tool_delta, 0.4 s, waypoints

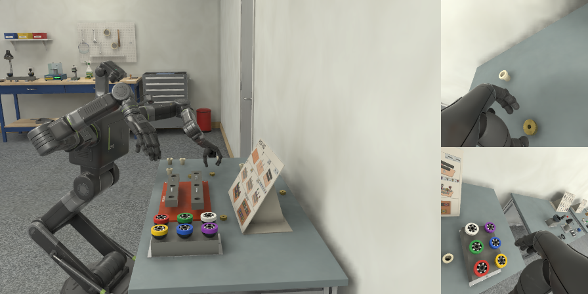R -257 385 1346, 0 100 0, 72 0 -70, 96, tips 15 -12 123, 21 106 124, 4 106 125, -13 107 122, -28 104 102. L -48 641 2021, 0 100 0, -91 0 -42, 46, tips 15 -16 124, 23 -78 125, 7 -78 125, -10 -41 66, -21 -39 60. Base. Camera 706, 0 26 97, 100 1 0

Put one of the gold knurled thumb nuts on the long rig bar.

R500500500500500500500 L501501537501499500499t500498500i500501500m500501500r500500500l500500500 B500500500
